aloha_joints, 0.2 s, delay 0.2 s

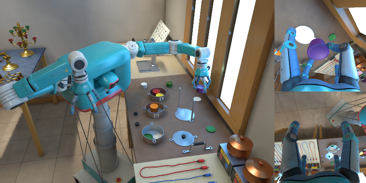R joints 91 86 -49 124 123 -107 -24, 314 -301 1162, 0 0 -100, 0 100 0, 126, tips 0 -73 123, 72 0 123, 0 72 123, -72 0 123. L joints 57 72 -40 88 -90 88 73, 524 403 1000, 18 -17 -97, 70 72 1, 49, tips 0 31 122, 80 0 120, 0 -32 123, -76 0 122. Torso joints 439. Base. Camera 1061 -754 1761, -58 61 -54, 74 67 -3
[1.002, 1.258, -0.702, 1.542, -1.575, 1.537, 1.268, 0.39, 0.000, 0.031, 0.122, 0.080, 0.000, 0.120, 0.000, -0.032, 0.123, -0.076, 0.000, 0.122, 1.591, 1.498, -0.863, 2.159, 2.153, -1.865, -0.411, 1.00, 0.000, -0.073, 0.123, 0.072, 0.000, 0.123, 0.000, 0.072, 0.123, -0.072, 0.000, 0.123, 0.439, 0.000, 0.000, 0.000]

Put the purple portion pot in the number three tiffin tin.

[1.108, 1.226, -0.677, 1.569, -1.444, 1.705, 0.863, 0.27, 0.000, 0.018, 0.118, 0.075, 0.000, 0.122, 0.000, -0.012, 0.115, -0.076, 0.000, 0.122, 1.591, 1.499, -0.863, 2.159, 2.153, -1.865, -0.412, 1.00, 0.000, -0.073, 0.123, 0.072, 0.000, 0.123, 0.000, 0.072, 0.123, -0.072, 0.000, 0.123, 0.439, 0.000, 0.000, 0.001]
